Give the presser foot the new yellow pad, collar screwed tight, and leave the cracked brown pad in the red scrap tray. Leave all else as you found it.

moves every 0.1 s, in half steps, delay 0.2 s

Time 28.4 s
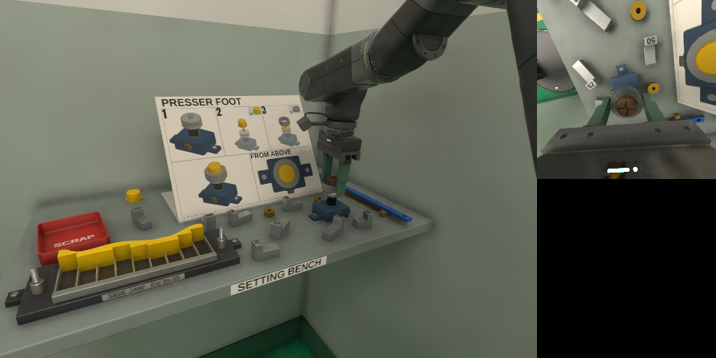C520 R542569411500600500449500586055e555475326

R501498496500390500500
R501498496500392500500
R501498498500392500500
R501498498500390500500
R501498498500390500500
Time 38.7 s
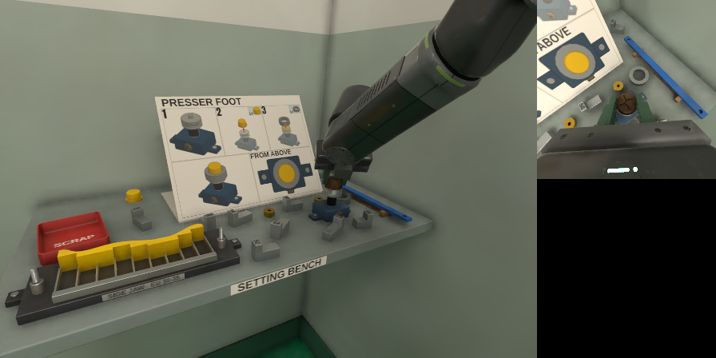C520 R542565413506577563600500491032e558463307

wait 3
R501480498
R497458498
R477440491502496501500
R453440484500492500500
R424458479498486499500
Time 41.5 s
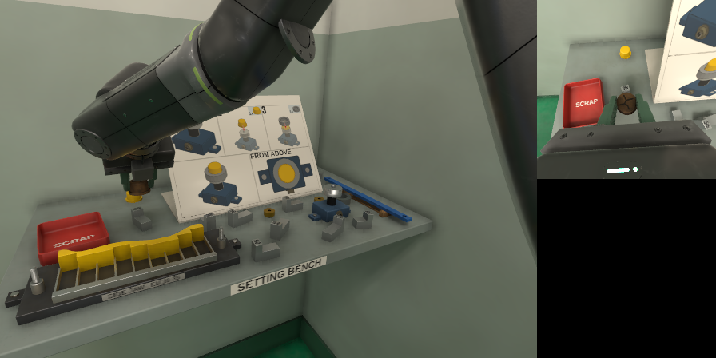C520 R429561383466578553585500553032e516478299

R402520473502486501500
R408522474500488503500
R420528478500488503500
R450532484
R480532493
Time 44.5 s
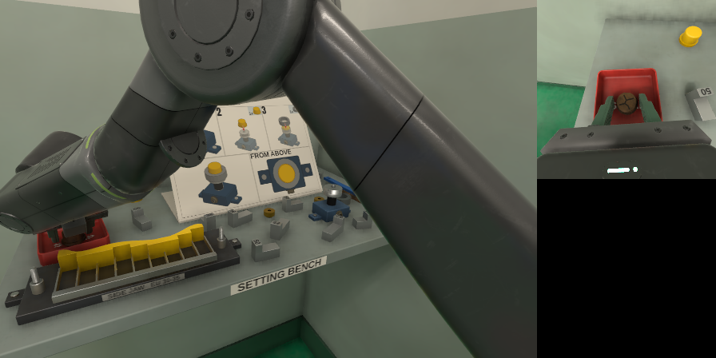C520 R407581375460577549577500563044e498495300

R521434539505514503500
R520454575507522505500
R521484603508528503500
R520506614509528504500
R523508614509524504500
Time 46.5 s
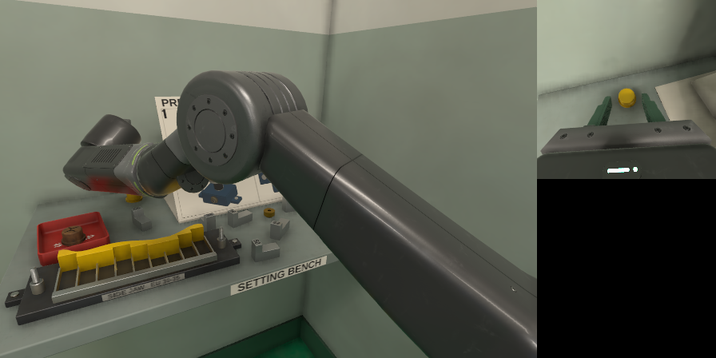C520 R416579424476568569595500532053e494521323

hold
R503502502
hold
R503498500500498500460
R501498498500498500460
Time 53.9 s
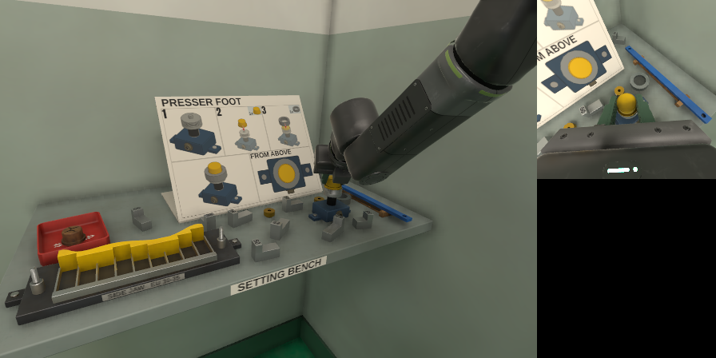C520 R542565414506568573600500491032e560463308

hold
R501500498500500500516
hold
hold
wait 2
R500498497
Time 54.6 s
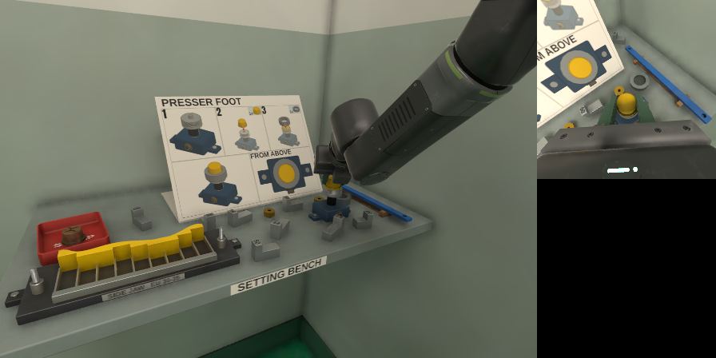C520 R542565414506568573600500491048e561463308

R499492494500500500504
R498476489
R502458487499502502524
R507452493493508503500
R512456501487514505500
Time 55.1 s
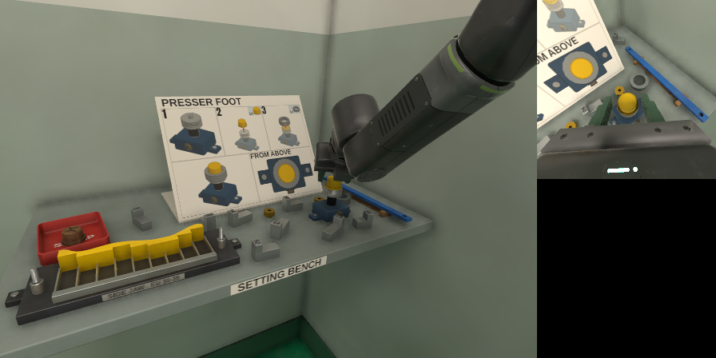C520 R542560412506569572600501491073e561462304

R512476514480520511500
R516494526476522513500
R519506533475524512500
R517508534475526512500
R517508534474526513500
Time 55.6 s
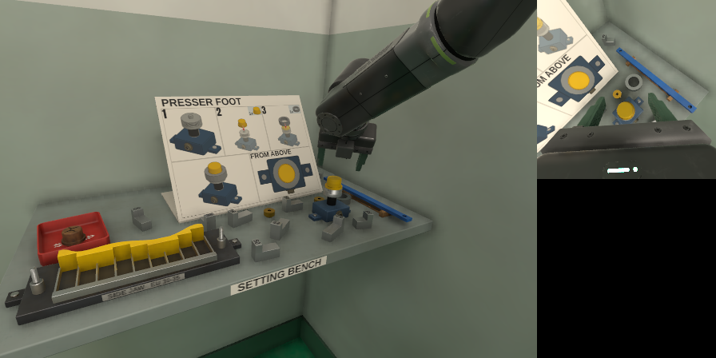C520 R546555417511581558596506473076e559463306

R517508534475524514500
R519510533476524513500
R518512530475526512500
R517516529475526512500
R515520528476524513500
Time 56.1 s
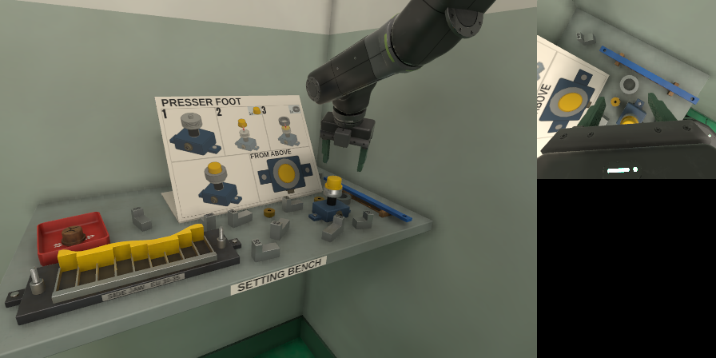C520 R551559426511593534586508450076e557471321

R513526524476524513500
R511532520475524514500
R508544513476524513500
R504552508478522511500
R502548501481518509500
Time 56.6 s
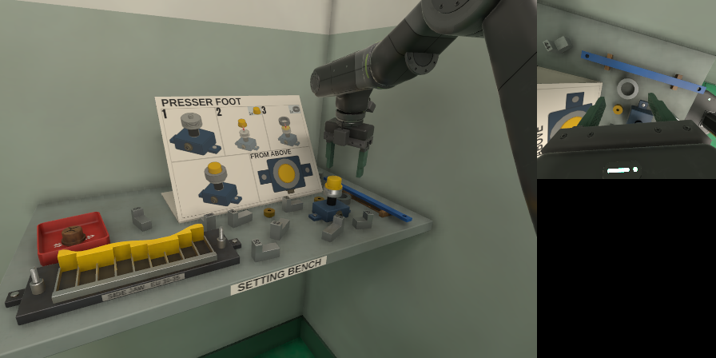C520 R554567433504599511572504431076e558483337

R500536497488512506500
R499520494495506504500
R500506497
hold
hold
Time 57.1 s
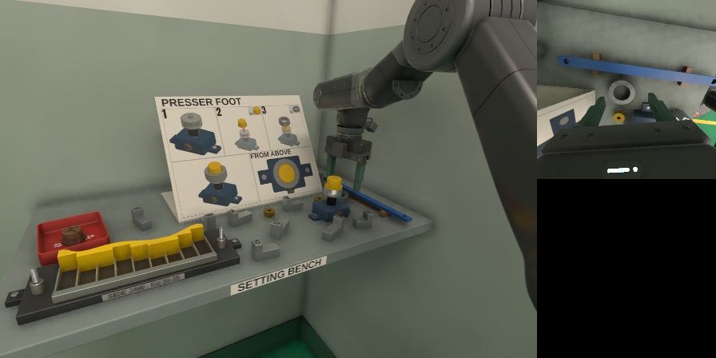C520 R554575433500600500565500424076e558490344

R497500500500508500488
R495500504500516500500
R494502508500524500500
R494502513501530498500
R491504516500536500500
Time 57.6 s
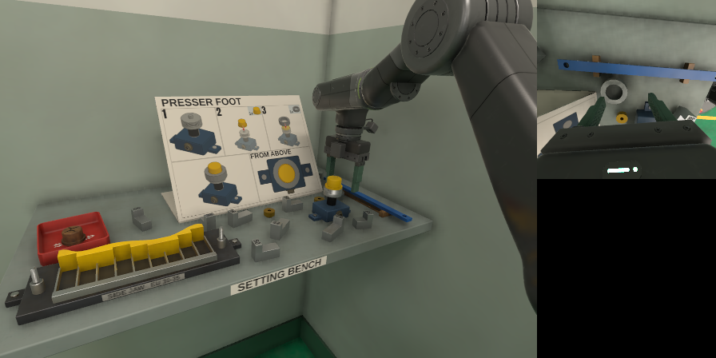C520 R553576434500600500556500417076e558491345

R490506515500538500500
R491508513500536500500
R492510511500532500500
R494522508500522500500
R497530505500514500500
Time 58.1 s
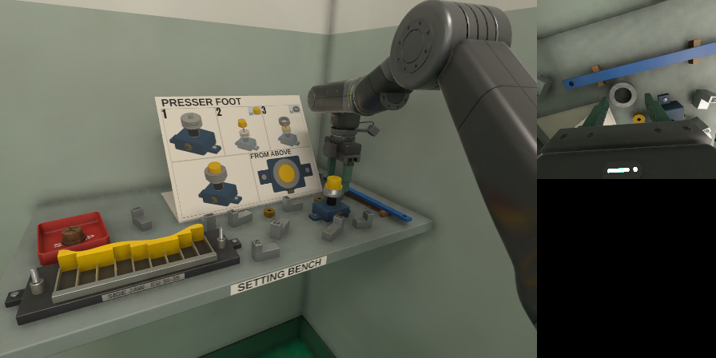C520 R551578439500600500527500404064e556496349

R497534500
R498530499
R500516497
hold
hold
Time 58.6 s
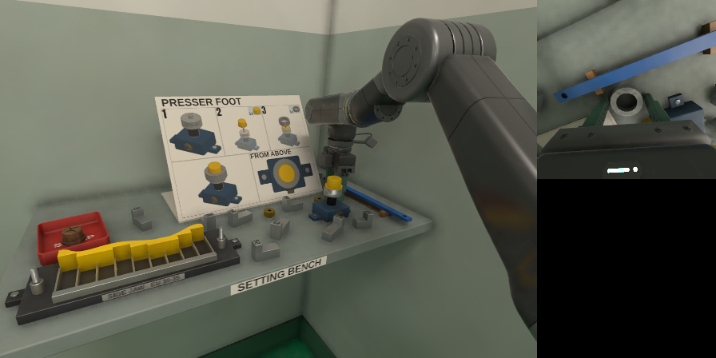C520 R550586440500600500521500402064e555499351

R500498497500500500460
R500498497500500500460
R500498497500500500460
hold
R500498497501500498490
R500498497501500498490
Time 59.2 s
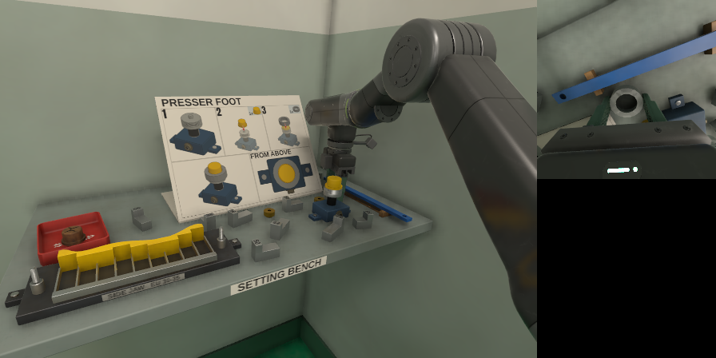C520 R551586439500600500521500402055e555499351

R500498497500500500490
hold
hold
R500482497500494500500
R500462497500484500500
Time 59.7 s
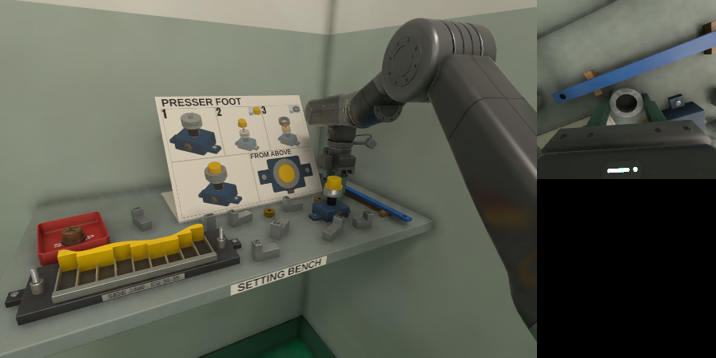C520 R551586439500600500521500402055e555499351

R500438500500474500500
R500422500502468501500
R500416497502464501500
R499420492500464500500
R496434488500464500500
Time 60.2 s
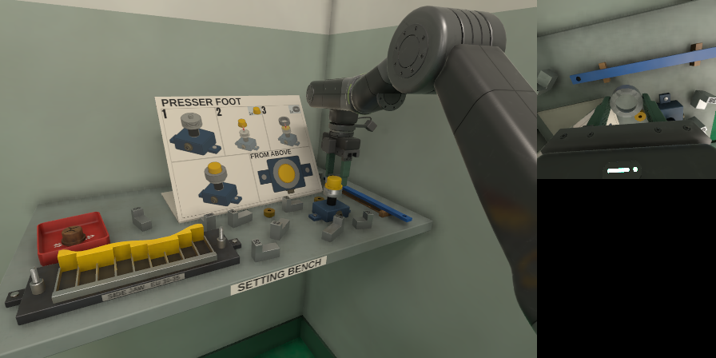C520 R551570439500600500543500410055e556495348

R494450481500462500500
R493462475500462500500
R491472471500462500500
R490480469500462500500
R491484467500462500500
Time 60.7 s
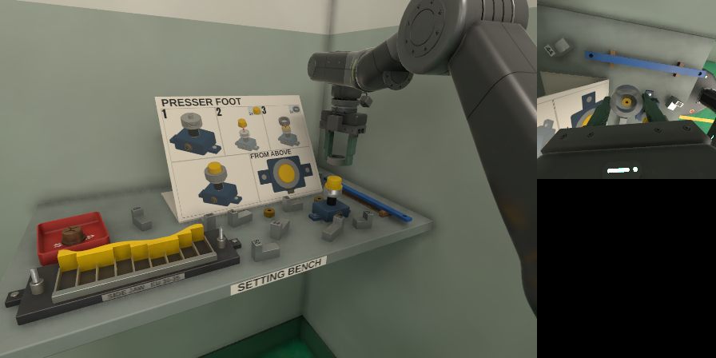C520 R549558435500600500572500430055e556489343

R493490465500462500500
R491494464500462500500
R489496463500464500500
R488496462500464500500
R488496462500462500500
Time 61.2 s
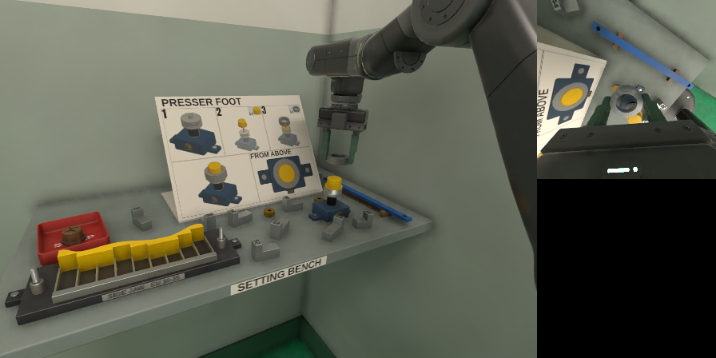C520 R547556426500600500591500459055e556482335

R489496463500462500500
R489498463500462500500
R489498463500462500500
R489500463500464500500
R492506465500468500500
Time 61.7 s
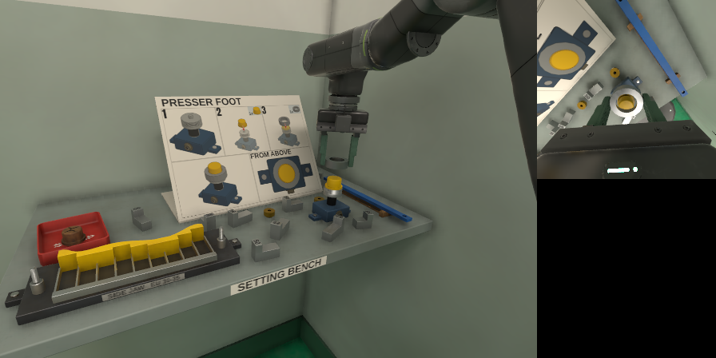C520 R544556417500600500600500493055e556476328

R494516474500476500500
R496522485500486500500
R497516493
hold
hold
